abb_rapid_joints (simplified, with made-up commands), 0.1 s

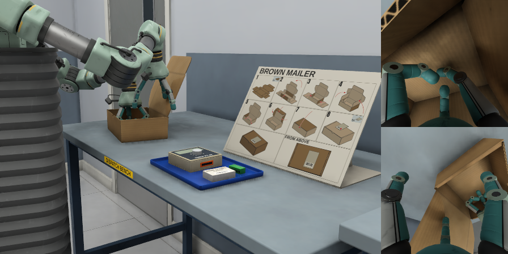R joints 58 9 -56 89 101 -130 -5, 526 1 937, 11 14 -98, -41 91 9, 142, tips 0 -82 146, 72 41 146, -68 44 147. L joints 35 30 -44 99 93 -124 1, 461 180 809, 1 -10 -99, -4 99 -10, 16, tips 0 -10 140, 17 -9 108, -17 -10 109. Torso joints 425. Base. Camera 188 -1342 1125, 32 93 -20, 95 -32 0
T_ROB_R: MoveAbsJ [58.4,9.4,-55.8,89.4,100.8,-130.5,-4.5], v10, fine, tool0;
T_ROB_R: g_MoveTo 142.1;
T_ROB_R: Set_thumb [0.0,-82.2,146.1];
T_ROB_R: Set_index [71.6,41.4,146.4];
T_ROB_R: Set_middle [-67.9,43.7,147.0];
T_ROB_L: MoveAbsJ [35.4,30.0,-44.1,99.5,92.9,-124.0,0.8], v10, fine, tool0;
T_ROB_L: g_MoveTo 16.1;
T_ROB_L: Set_thumb [0.0,-10.0,140.2];
T_ROB_L: Set_index [16.6,-9.4,108.2];
T_ROB_L: Set_middle [-16.6,-9.5,108.6];
Set_torso [424.9];
Set_base [0.0,0.0,0.0];

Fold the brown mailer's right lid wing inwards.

T_ROB_R: MoveAbsJ [58.7,9.0,-55.7,88.3,100.6,-130.5,-5.0], v50, fine, tool0;
T_ROB_R: Set_thumb [0.0,-82.1,146.1];
T_ROB_R: Set_index [71.5,41.4,146.4];
T_ROB_R: Set_middle [-79.1,43.5,143.0];
T_ROB_L: MoveAbsJ [34.1,29.1,-44.5,97.3,90.1,-123.4,-0.7], v150, fine, tool0;
T_ROB_L: g_MoveTo 31.4;
T_ROB_L: Set_thumb [0.0,32.5,157.4];
T_ROB_L: Set_index [16.2,-9.8,107.8];
T_ROB_L: Set_middle [-16.7,-9.5,108.5];
Set_base [0.1,0.0,0.0];
